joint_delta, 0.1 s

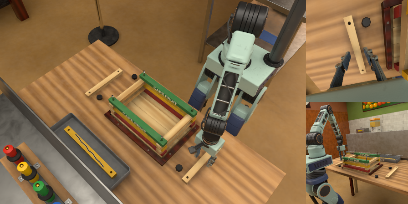R joints -22 39 0 114 0 27 22, 441 162 56, 0 0 -100, -1 -100 0, 52. Torso joints 401. Base. Camera 940 347 1154, -42 -40 -81, -68 73 -1

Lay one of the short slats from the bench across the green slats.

R501505500499500496500500 B500500500
